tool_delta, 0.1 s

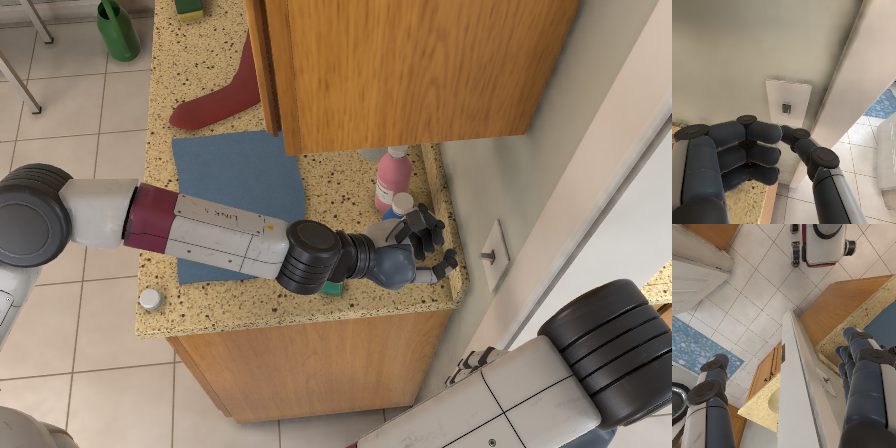R 170 605 119, 0 100 0, -78 0 63, 126, tips 0 -75 145, 23 74 147, 0 74 147, -23 74 147. L 154 796 403, 84 48 25, 26 6 -96, 0, tips 0 1 145, 23 -11 108, 0 -11 108, -23 -11 108. Camera 2013, -1 87 50, 100 1 0

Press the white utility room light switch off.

R500500500 L503492516499506503500t500500500i500500500m500500501r500500500
